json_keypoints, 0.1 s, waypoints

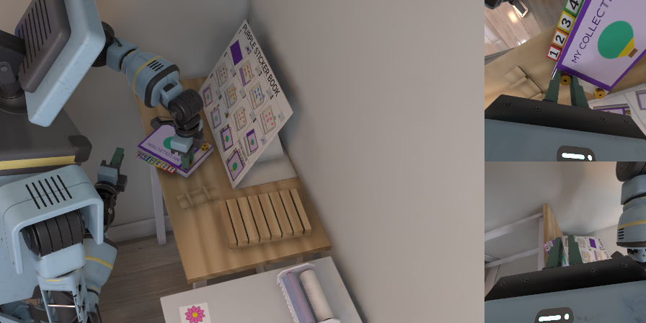R 341 108 889, 67 74 3, 5 -8 100, 12. L 502 8 866, 0 0 -100, 81 58 0, 20. Base. Camera -68 -1040 2154, 40 55 -73, 83 -55 4
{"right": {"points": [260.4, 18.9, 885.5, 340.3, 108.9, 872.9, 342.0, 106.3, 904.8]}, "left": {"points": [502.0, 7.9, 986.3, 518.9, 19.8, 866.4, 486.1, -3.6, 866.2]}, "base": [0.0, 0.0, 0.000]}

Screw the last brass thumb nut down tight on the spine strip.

{"right": {"points": [260.5, 19.2, 886.4, 340.6, 109.0, 872.7, 342.4, 106.5, 904.6]}, "left": {"points": [502.0, 7.9, 985.3, 514.1, 18.4, 865.4, 490.9, -2.1, 865.3]}, "base": [-0.1, -0.1, 0.000]}
